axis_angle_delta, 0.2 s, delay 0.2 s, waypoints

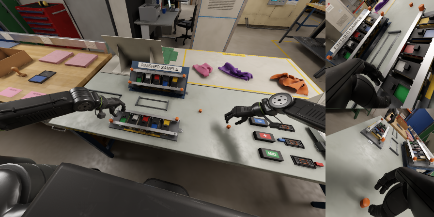R 496 -270 933, 0 0 -100, 16 99 0, 30, tips 12 18 104, 20 61 106, 5 61 105, -8 34 55, -18 33 50. L 407 316 956, -1 1 -100, -92 40 2, 29, tips 12 -18 104, 20 -60 105, 6 -60 105, -9 -34 55, -18 -33 50. Base. Camera 126 17 1427, 60 14 -79, 22 -97 0

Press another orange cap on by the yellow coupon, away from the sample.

right position: 0.0 0.0 0.0; rotation: -0.20 0.16 -0.97 0.4; gripper: 3.1; thumb: 0.0 0.1 0.0; index: 0.0 0.0 0.0; middle: 0.0 0.0 0.0; ring: 0.0 0.0 0.0; little: 0.0 0.0 0.0
left position: 0.5 -0.5 -0.9; rotation: -0.01 -0.02 -1.00 37.5; gripper: 3.0; thumb: 0.0 0.0 0.0; index: 0.1 -0.1 -0.1; ring: 0.0 0.0 0.0; little: 0.0 0.0 0.0
base: 0.0 -0.1 0.0
